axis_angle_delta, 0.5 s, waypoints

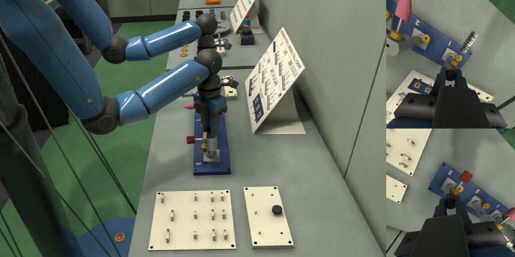R 481 -99 131, 1 0 -100, -49 87 -1, 25. L 548 153 154, 0 0 -100, -10 99 0, 24. Base. Camera 257 -886 707, 17 80 -57, 97 -24 -5

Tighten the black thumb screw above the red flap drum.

right position: -0.1 0.0 0.0; rotation: 0.01 0.02 1.00 12.5; gripper: 4.0
left position: 0.0 0.0 0.1; rotation: 0.02 0.03 1.00 11.5; gripper: 3.9
base: 0.0 0.0 0.0
